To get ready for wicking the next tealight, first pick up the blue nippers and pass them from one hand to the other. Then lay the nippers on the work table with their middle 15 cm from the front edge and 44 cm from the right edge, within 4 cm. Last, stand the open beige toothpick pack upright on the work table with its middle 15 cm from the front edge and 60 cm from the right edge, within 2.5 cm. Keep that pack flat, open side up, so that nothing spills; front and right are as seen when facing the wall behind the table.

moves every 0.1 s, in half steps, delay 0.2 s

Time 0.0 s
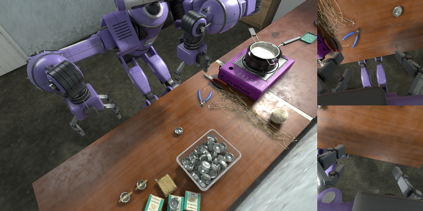C555 R429643331500600500420500439128e372613385 L521649392500600500421500439128e585599444

hold
E510500
E535500
E563499
E580499
E575499
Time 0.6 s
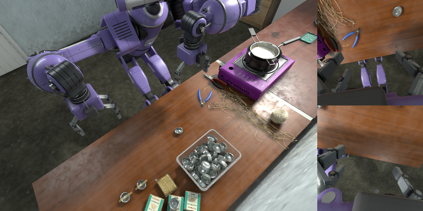C555 R429643331500600500420500439128e372613385 L521649392500600500421500439128e585599444

E550500
hold
hold
hold
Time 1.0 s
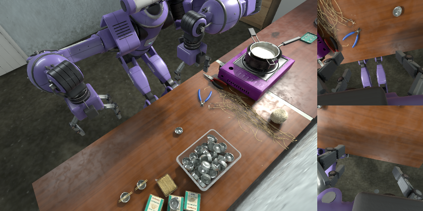C555 R429643331500600500420500439128e372613385 L521649392500600500421500439128e585599444

hold
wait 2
L514522511500512500477
L530546523500524500460
L537554528500530500460
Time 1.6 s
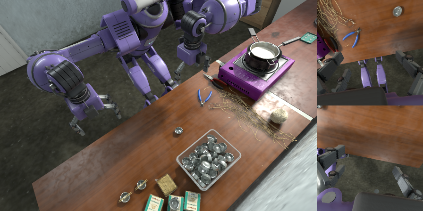C555 R429643331500600500420500439128e372613385 L521649392500600500421500439128e585599444

L537554528500534500460
L534556528500536500460
L532556527500536500460
L532558524500536500460
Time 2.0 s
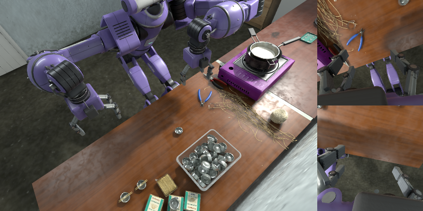C555 R429643331500600500420500439128e371613385 L528661397500600500409500459099e592607451

L530560523500536500460e522528534
L525562519501536498460
L517564513500534500476
L511560509500524500500
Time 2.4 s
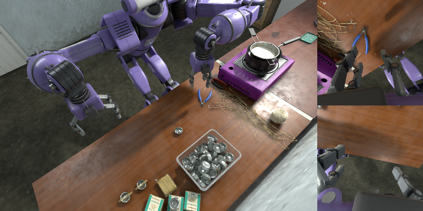C555 R429643331500600500420500439128e371613385 L535674403500600500401500486050e598615459

L505548504500512500500
L499528502
hold
L500500500
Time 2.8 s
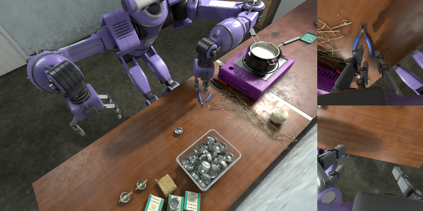C555 R429643331500600500420500439128e371612385 L538687405500600500400500505026e600622462

hold
L502504501
L502524501
L500544500
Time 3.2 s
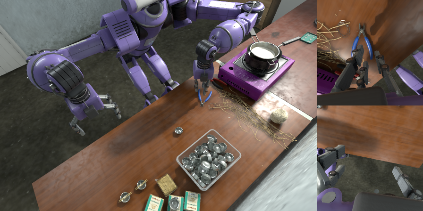C555 R429643331500600500420500439128e371612385 L538688405500600500400500505026e600623462

L500546500
L500536500
L500518500498498499500
hold
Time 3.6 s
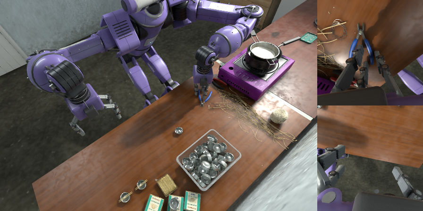C555 R429643331500600500420500439128e371612385 L538697405500600500400500505026e600628462

L500502500500500500500
L500502500500500500490
L500502500500500500490
L500502500500500500490
hold
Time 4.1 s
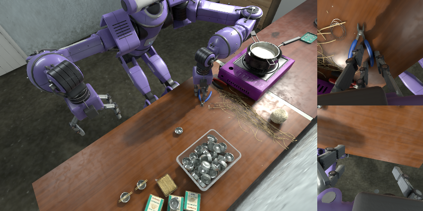C555 R429643331500600500420500439128e371612385 L538698405500600500400500504026e600629462

L500502500500500500487
hold
hold
hold
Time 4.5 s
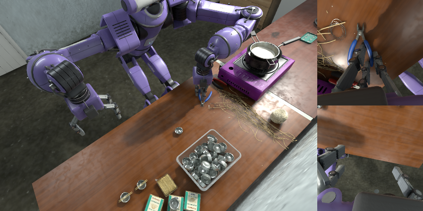C555 R429643331500600500420500439128e371612385 L538698405500600500400500504016e600629461

hold
hold
R526494515504498491500 L500470500e503476502
R554486529509498482493 L500442500499500502500e504462505
R560482533511496476500 L500428500494500511500e512464527
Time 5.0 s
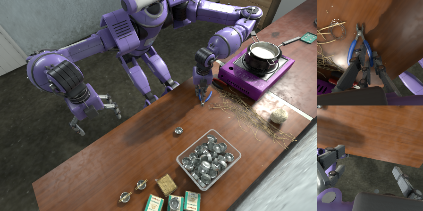C555 R430643332501600500420501439128e371612385 L538697405500600500400500504014e600629461

R557484531514494468482 L498430499491498521500
R557484531515496464500 L497434498488496526500
R555486530517496465477 L495442496485494529500
R555486530517494465500 L494446495486494532500
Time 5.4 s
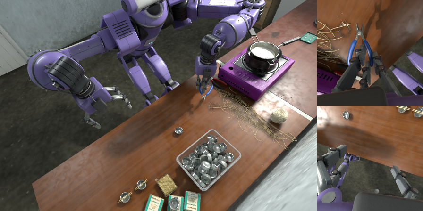C555 R443639339522597510425523438115e372613384 L538682405489599495401490503014e603622467

R557484531515494464486 L493446492486496532500
R557484531515496464500 L493446490485496529500
R554484531517496465486 L491446488485496529500
R554484531516494467500 L490448487485496529500e507496543
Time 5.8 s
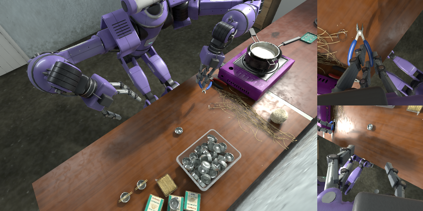C555 R455636346545586522437548439088e371615385 L536669404467593483406467502014e606620480

R555484530514494465485 L490448487485496529500
R555484530515496464500 L489446484484496531500
R555484530517496465485e494510505 L488448483486494532500
R555484530517494465500 L486450482487494530500
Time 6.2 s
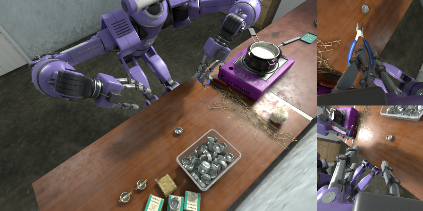C555 R468632353564569533455569444066e370618385 L534657401449581471415447504014e608620489

R555484530517494465486 L486450482485496529500
R553484530515496464500 L486450479484496531500
R553484530515496464487 L486450479484496531500
R551484529516496467500e506532489 L485452481487496527500e501516506
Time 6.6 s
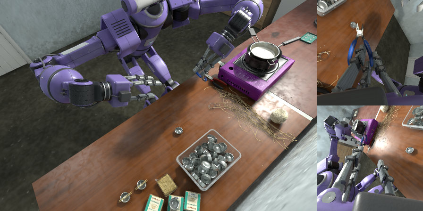C555 R480628359578545544477585452045e370620385 L531646397433563461429430508014e609623494

R548486526513496470493e512562484 L486456482488496526500e501514506
R547486528514496468500e517590481 L485454481487496527500
R550486530516496467500e530606477 L485450481485496529500
R554488531517496465500e539610479 L486450479484494531500
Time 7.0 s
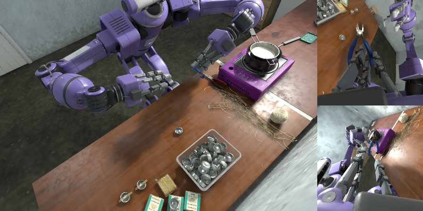C555 R491625366584521550500592461030e371627383 L527635392423543453445418514014e609626496

R554488534515496464500e548616484 L486450479484494531500
R550488533512496471500e554606486 L486452482489496524500
R545490530508498483500e553580487 L488456483492498517500
R530494520504498491500e535548494 L493470490
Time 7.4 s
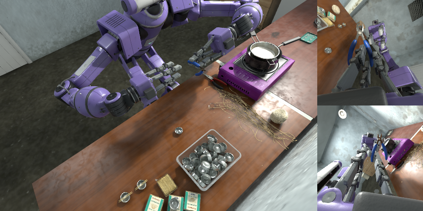C555 R503622373584493554526593473030e379651378 L524624388418520447464409522014e609633495

R513498510 L497490498498500503500
hold
hold
R519498512e519518495
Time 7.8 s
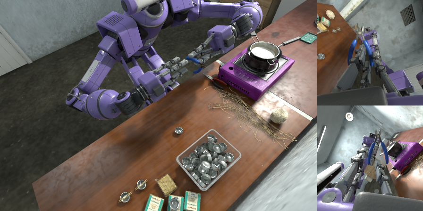C555 R508621376582486555531592476030e387662376 L523619386417514446469408524014e608635492

R538494526e540534488
R541492526e543534487
R529494517500502500500e533526493
R514498511e517514498
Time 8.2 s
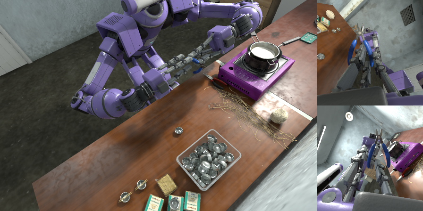C555 R514620380582486555531592476030e392666375 L523619386417514446469408524014e608635492

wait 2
R498500499500500500478
hold
R500500500
hold
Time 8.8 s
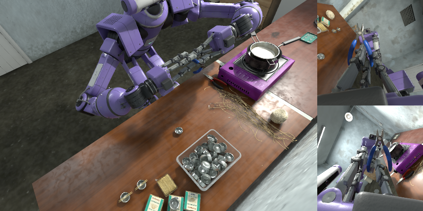C555 R517619382583486554531592476030e396669374 L523619386417514446469408524014e608635492

hold
hold
hold
hold
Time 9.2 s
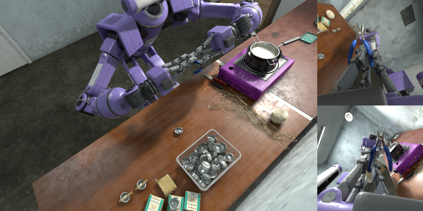C555 R517619382583486554531592476011e396669374 L523619386417514446469408524014e608635492

hold
hold
L500498500500500500512
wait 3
R500500500
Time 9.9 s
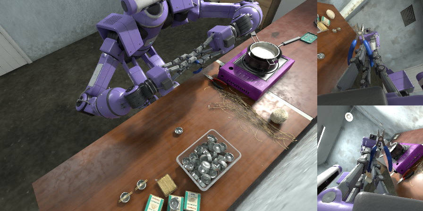C555 R517619382583486554532592475011e396669374 L523619386417514446469408523014e608635492

hold
hold
hold
R473506482498500503500e497516510 L523494515
R450512464494500508500e491524518 L545488530500500500537e501510541
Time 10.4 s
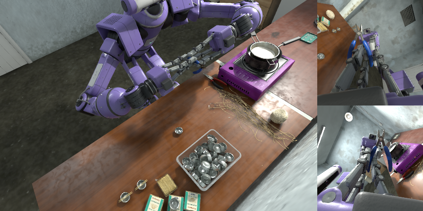C555 R517619382583486554531592476011e396669374 L523619386417514446469408524026e608635492

R451518462488500519500e480486507 L550478536e502520537
R463520466484500528500 L548470532498500499540e498516529
R469520468481500531500 L541468526498500499540e498510519
R470522470480502533500 L528472519500502500540e500512507
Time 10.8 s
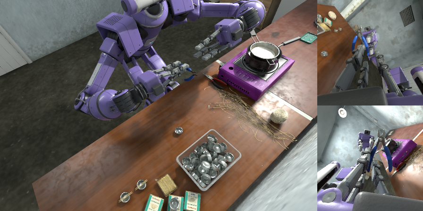C555 R507623375584498555522593470011e394670376 L532615392417514445469408524028e608637499

R473524469479502534500 L516484509502502501540e500510500
R476526469479500534500 L503494502500500500540
R476524469480500533500
R476526469480502533500
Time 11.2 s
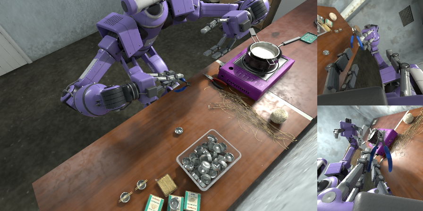C555 R501628368581528552498589455011e387654373 L537610395417514446469408524095e608639502

R477528467480502533500 L500500500
R477528467480502533500
R479528469480502533500
R477528470480500533500
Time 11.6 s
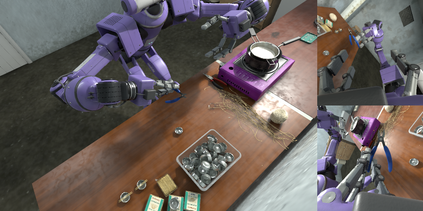C555 R496634361571554545476579443011e385638371 L537610395417514445468408524110e608639502

R475528471480500533500
R473528472480502533500
R472528474480502533500
R469526474478502531500
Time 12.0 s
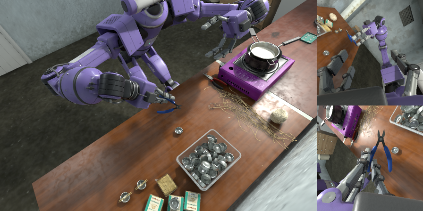C555 R490641354554576535458561432011e386622370 L537610395417514445468408524110e608639502

R467526474478502531500
R464526478480502533500
R465526480480502533500
R465526483480500533500
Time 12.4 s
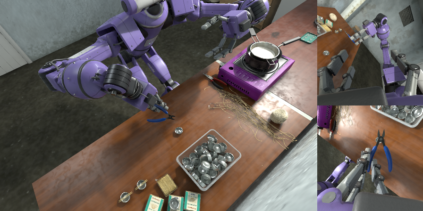C555 R483647348534592521445537425011e389615369 L537610395417514445468408524110e608639502

R464526485480500533500
R459526484481502531500
R441534482486502525500
R421544482491500516500
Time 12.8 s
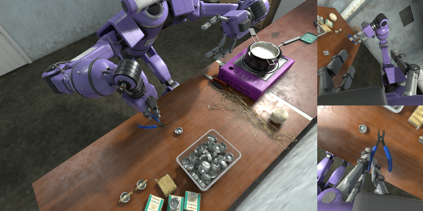C555 R475653344510599506438511422011e392617367 L537610395417514445468408524110e608639502

R417546484
R423546486499498502500e474362583
R428556485
R431572485
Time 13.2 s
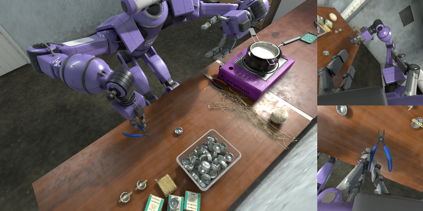C555 R458663340499600500437500422011e385600378 L537610395417514445468408524110e608639502

R441586488
R460592492
R480588497
R491578498
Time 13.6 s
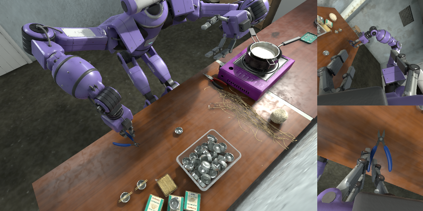C555 R444680337500600500438500422011e383587386 L537610395417514445468408524110e608639502

R498560499
R500544500
R500524500
hold
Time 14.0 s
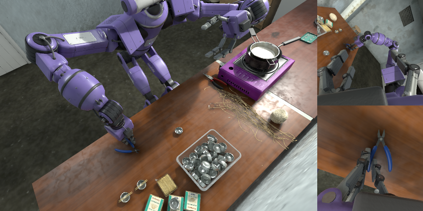C555 R442696337500600501438500422011e383593382 L537610395417514445468408524110e608639502

hold
hold
hold
R500502500500500500519
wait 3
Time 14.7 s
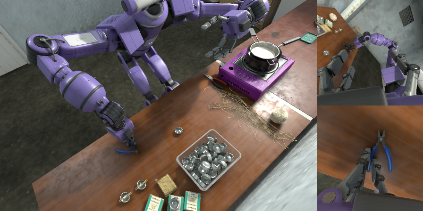C555 R442698337500600500438500422011e383595381 L537610395417514445468408524110e608639502

R502502501
hold
hold
hold
R503472500
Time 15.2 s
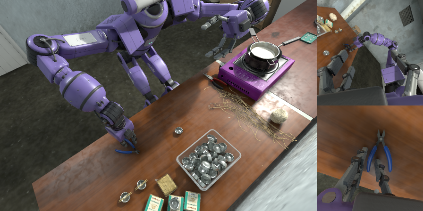C555 R442698337500600500438500422029e383594381 L537610395417514445468408524110e608639502

R505440496500502500500
R514418485500504500500
R526418472500508500507
R544438453500510500500
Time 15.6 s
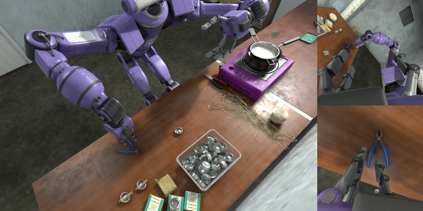C555 R443689336500600500437500423030e383591383 L537610395417514445468408524110e608639502

R556464437502510501517
R565484429502512501500e532648419
R567496425500514500513e557642423
R570500425498512499500
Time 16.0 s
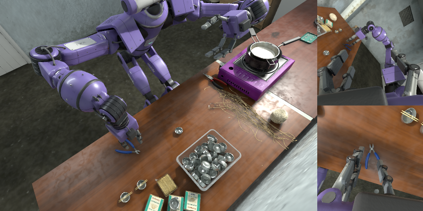C555 R453676325500600500431500427047e385603376 L537610395418514445468408524110e608639502

R570504428499512502511
R572502426499512502500
R572502426497512500511
R569504427497512500500
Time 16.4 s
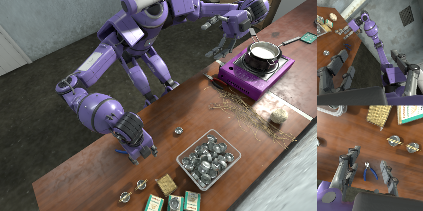C555 R468676308500600501425501434066e401628361 L537610395418514445468408524110e608639502

R566508430497510500504
R560520438497508500500
R549534449496508502500
R529542469
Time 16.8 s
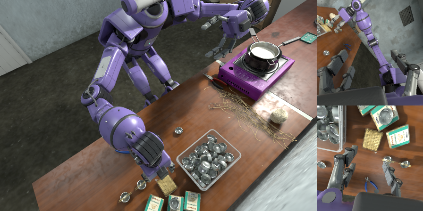C555 R483677293501600502419501441077e425635353 L537610395417514445468408524110e608639502

R513542487497502500500
R504528495
hold
hold
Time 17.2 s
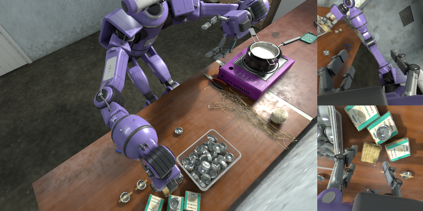C555 R488686287500600501418500443077e437637352 L537610395417514445468408524110e608639502

hold
R500528500
R501554498
R501554498500498500500
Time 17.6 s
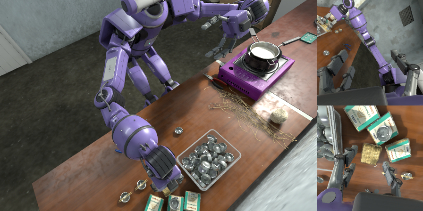C555 R489686287500600500418500443077e437638352 L537610395417514445468408524110e608639502

R501538498e499510502
R499520502
hold
R500500500
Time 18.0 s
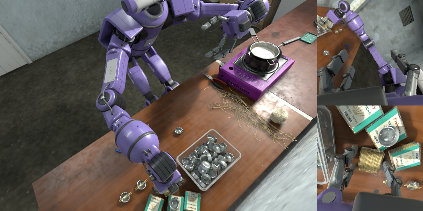C555 R489697287500600500418500443077e437642353 L537610395417514445468408524110e608639502

R500500500500500500479
hold
R500500500
hold
hold
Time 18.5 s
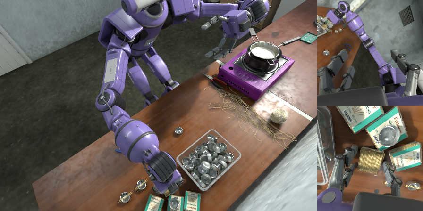C555 R489697287500600500418500443073e437642353 L537610395417514445468408524110e608639502

hold
hold
R500500500500500500496
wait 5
R499478502
R495456506
R478450529
